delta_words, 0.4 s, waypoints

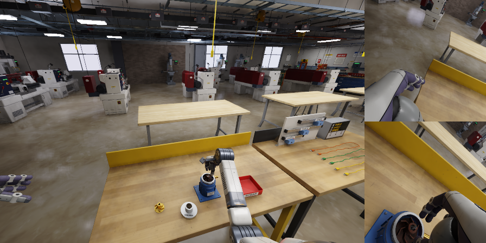R 165 610 645, 1 100 1, -21 -1 98, 32, tips 15 23 124, 24 70 125, 6 71 126, -10 40 66, -22 39 60. L -440 330 285, 61 59 53, 72 -14 -68, 96, tips 15 12 123, 21 -106 124, 4 -106 125, -13 -107 122, -28 -104 102. Base. Camera 1643, 0 40 92, 100 0 0

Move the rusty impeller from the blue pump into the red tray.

R left 5 down 36 away 2 tipnear 1 cw 1 open 1t500500500i500500500m500500500r500500500l500500500 L right 1 up 1 near 1 tipaway 0 B500500500
